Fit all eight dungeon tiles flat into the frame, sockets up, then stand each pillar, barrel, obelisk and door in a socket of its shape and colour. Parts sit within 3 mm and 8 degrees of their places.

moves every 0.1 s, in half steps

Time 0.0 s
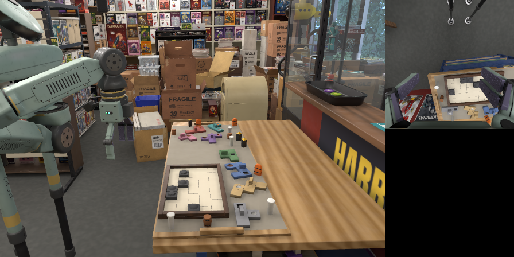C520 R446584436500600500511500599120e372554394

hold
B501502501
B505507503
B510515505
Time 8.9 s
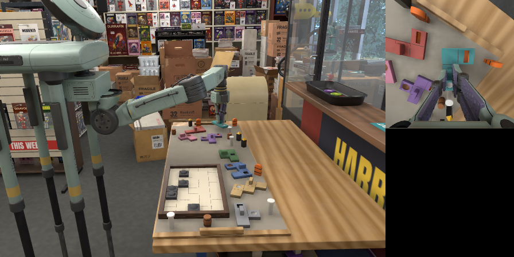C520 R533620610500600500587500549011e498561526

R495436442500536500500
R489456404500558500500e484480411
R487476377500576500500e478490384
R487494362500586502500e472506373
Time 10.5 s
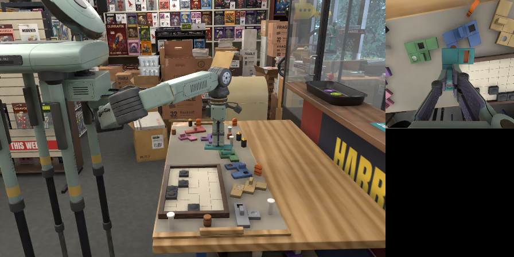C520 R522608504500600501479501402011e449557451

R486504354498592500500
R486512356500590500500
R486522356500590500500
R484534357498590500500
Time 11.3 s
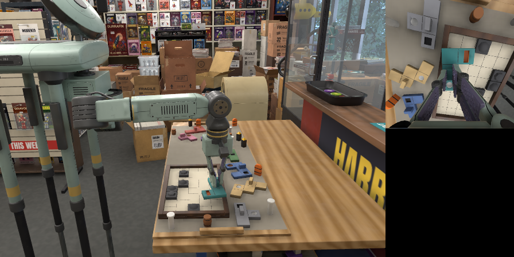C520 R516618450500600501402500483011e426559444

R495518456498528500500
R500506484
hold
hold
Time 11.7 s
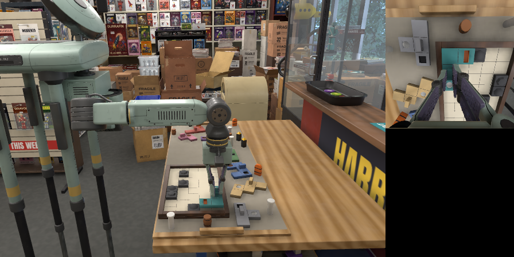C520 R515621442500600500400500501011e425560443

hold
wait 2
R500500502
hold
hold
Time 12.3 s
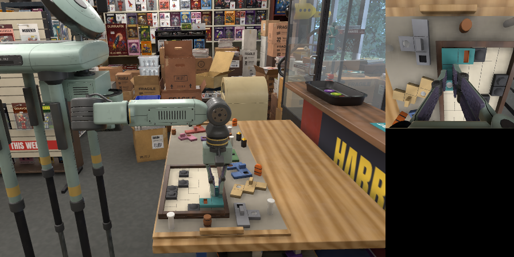C520 R515621442500600500400500500011e425560443

hold
R500500500
R500504500
R500508500
R500510500
R500510500
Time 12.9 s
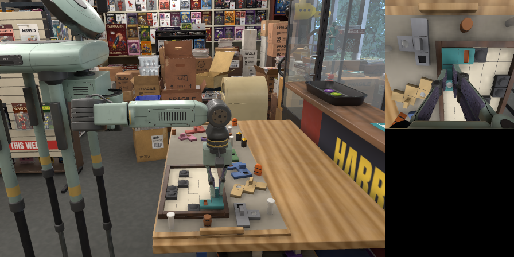C520 R515622442500600500400500500011e425560443

R500510500
R500508500
R500508500502502500500
R500510500
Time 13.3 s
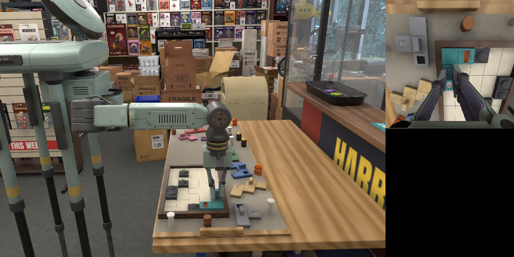C520 R515624442500600500400500501011e425561443

R500510500
R500508500
hold
hold
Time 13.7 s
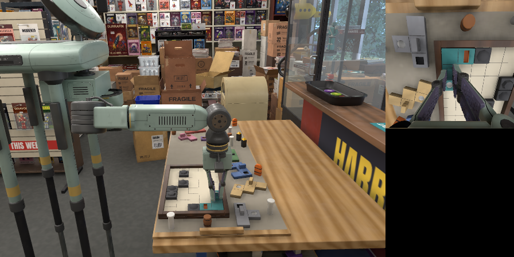C520 R515625442500600500400500501011e425562442

R500504500500498500510
R500504500500500500507
R500502500
hold
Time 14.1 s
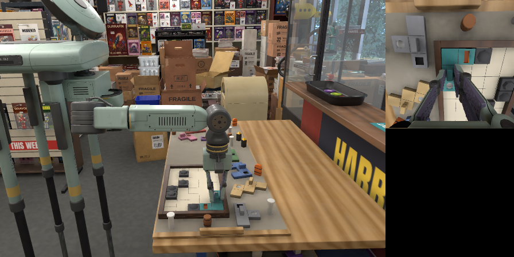C520 R515626442500600500400500501018e425562442

R500492500
R500480500
R507464495
R518454483
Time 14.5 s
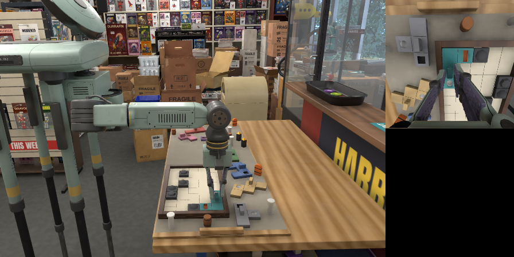C520 R516622442500600500400500501018e425561443

R545462461500502500506
R575490434500504500500
R580512429
R563520446
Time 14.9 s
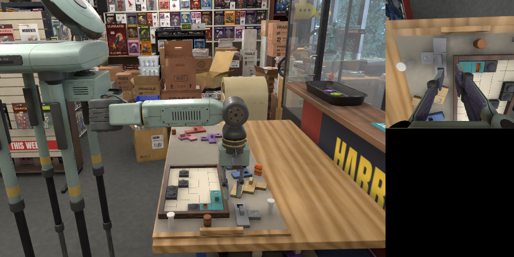C520 R526618433500600501400500503024e439562446

R534514469498502498500
R512508488
R503504495
hold
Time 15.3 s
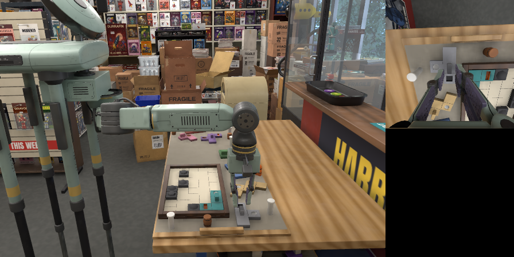C520 R532620427500600500400500504024e444564447

hold
R500508500
R500518498
R500532498
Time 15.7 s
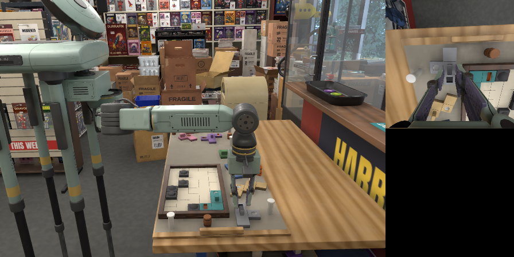C520 R532622427500600500400500504024e444565447

R500536498500500500476
R500526500
R500512500
hold
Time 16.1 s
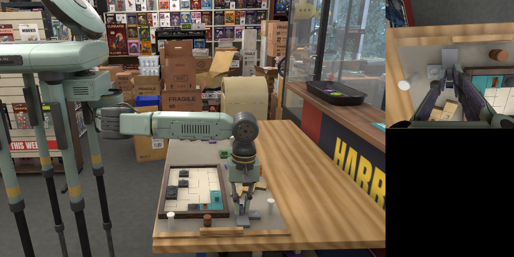C520 R532627427500600500400500504016e444567446

hold
hold
R500486502
R501468504500496500500
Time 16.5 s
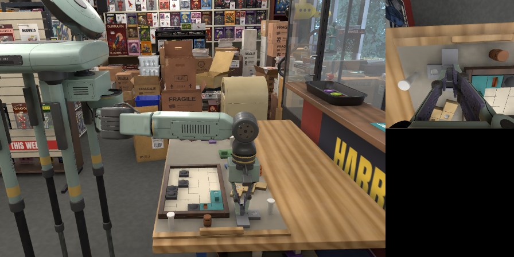C520 R532627427500600500400500504011e444567446

R498450510500482500500
R493444521500462500500
R487446534500438500500
R485456545500420502500
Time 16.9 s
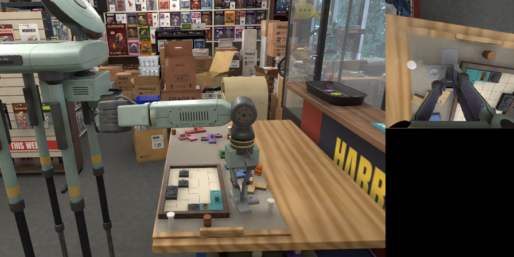C520 R531616431500600500402500479011e442562447

R484474551500408502500
R482492553500406502500
R482500553502404500500
R484500553502406500500
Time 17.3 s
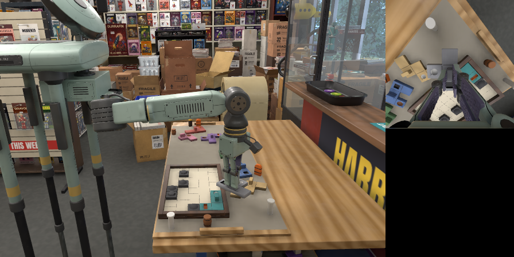C520 R527613442500600499436500423011e438561445

R482500553502406500500
R482500553500406502500e489518492
R482500551500406502500
R484500553502404500500
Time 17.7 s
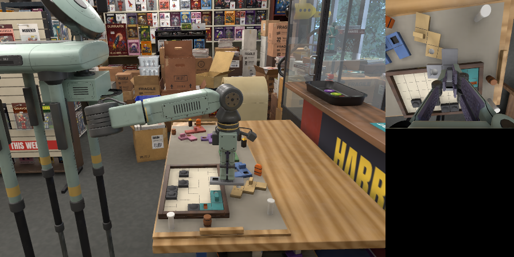C520 R524613453500600499498499400011e435565444

R484500551502406500500
R482502553500404500500
R482508553500404502500
R484512553500406502500
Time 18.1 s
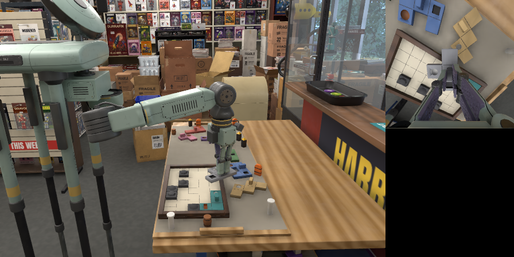C520 R520613463500600499560499420011e433567443

R482520553502404502500
R482524553500404500500
R483524549500412500500
R486524543500424500500
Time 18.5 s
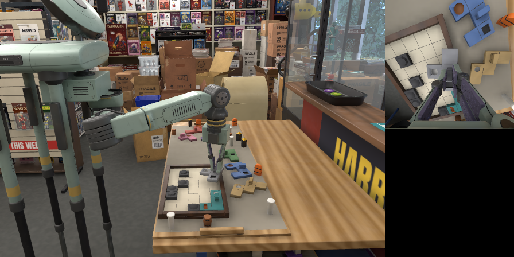C520 R517617473500600499594500467011e434573442

R490516528502448502500
R496510515502472500500
R499504506500488500500
hold
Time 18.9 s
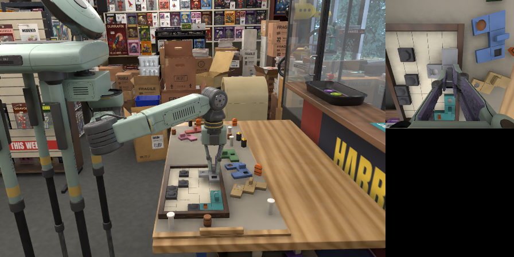C520 R515620478500600500600500500011e434575441

hold
hold
R500500500
R500504502
R500508502
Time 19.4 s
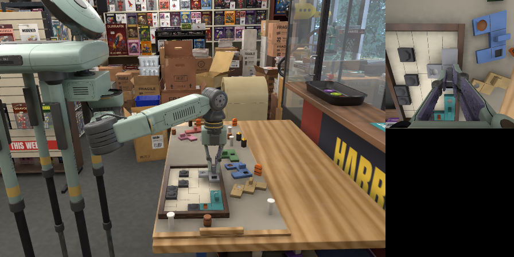C520 R515621478500600500600500500011e435575441

R500510502
R500510500
R500510500
R500510500
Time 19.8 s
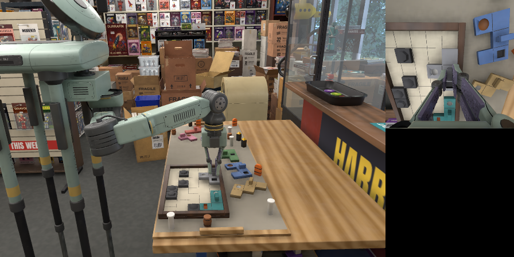C520 R516623478500600500600500500011e435576441

R500510500
R500508500
R500508500
R500506500
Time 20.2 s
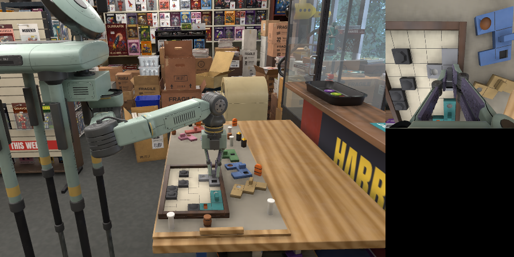C520 R515625478500600500600500500011e434577441

R500504500
hold
hold
R500502500500500500510
R500502500500500500507
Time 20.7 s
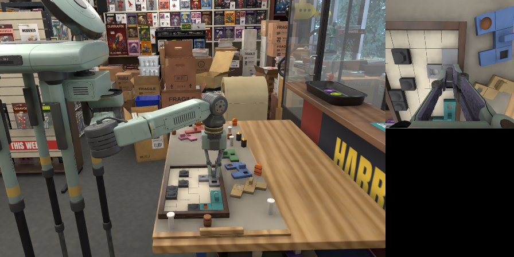C520 R515625478500600500600500500013e434577441

hold
hold
R500492500
R500480500
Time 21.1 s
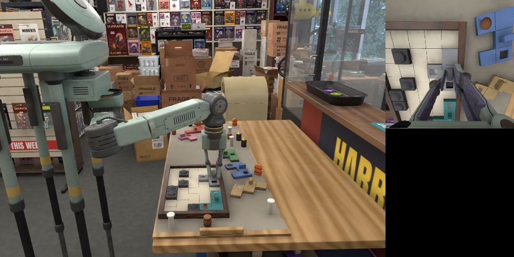C520 R515624478500600500600500500018e434577441

R506464497500502500500
R516454496500506500500e510454511
R547458487500514500506e529442520
R587472475500526500500
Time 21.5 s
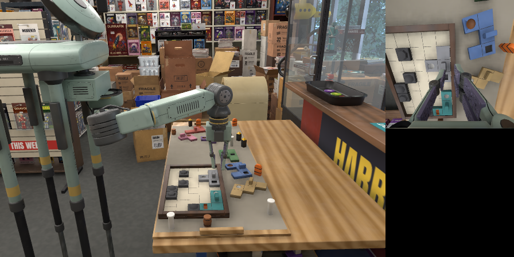C520 R519617477500600500600500495019e437569443

R618496466500536500500
R630518464500540500500
R609526469500534498500
R568522480498522498500
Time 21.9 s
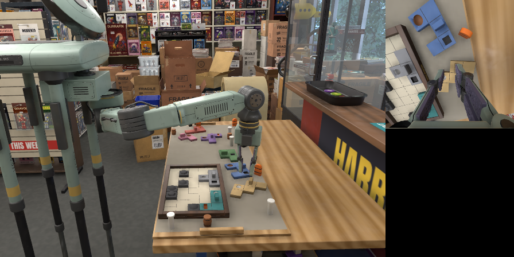C520 R545619470499600501595501469024e456569451

R533514489498510498500
R512508496
hold
hold
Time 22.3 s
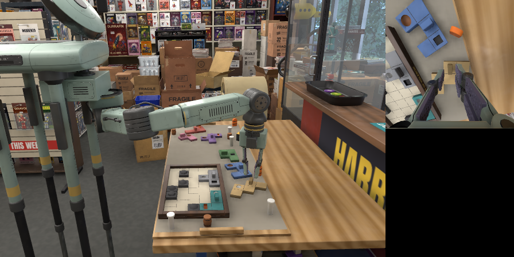C520 R547620469500600500594500467024e459570453

hold
R500508500
R502518500
R500532500500502500500
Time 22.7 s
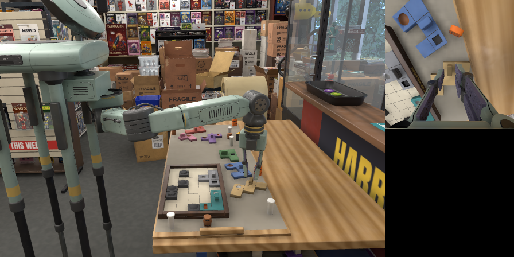C520 R547623469500600500594500466024e459571453

R500536500500502500476
R500526498
R500512500
R500502500
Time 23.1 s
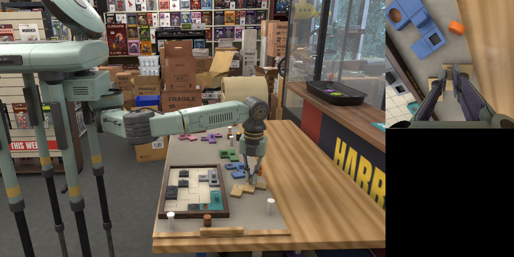C520 R547627469500600500594500466012e459573452

hold
hold
R500484500
R494466501500498500500
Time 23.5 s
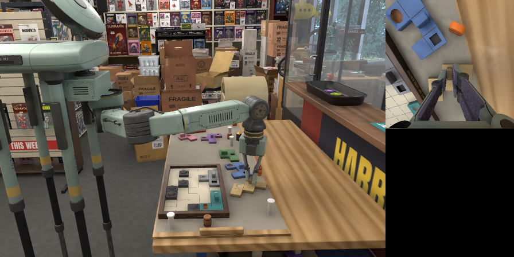C520 R547625469500600500594500466011e459573452

R476448500500494500500
R449440500500490500500
R417436501500484500500
R393444500500480500500
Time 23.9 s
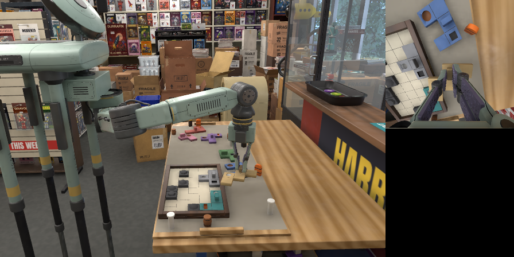C520 R535613469501600499597499474011e451567449

R376464499500476502500
R376488499503476504500
R379512500503476504500
R383528502502476502500
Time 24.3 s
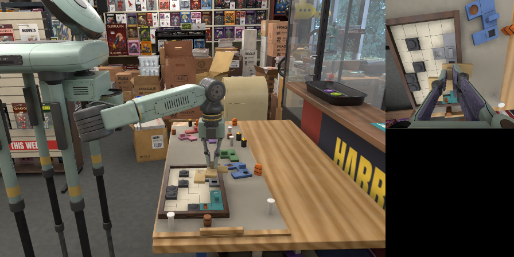C520 R510612469501600500600499491011e428566442

R401542501500480502500
R429544501500486502500
R462536502
R484522500500496502500
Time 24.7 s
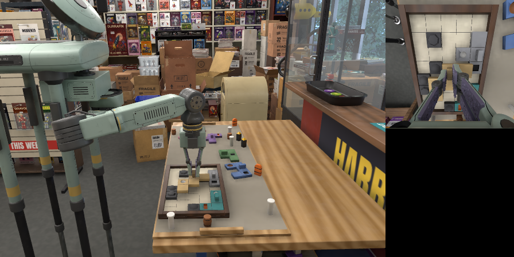C520 R498619469501600500600499499011e413572439

hold
R500504500
hold
R500500500
hold
R500502500
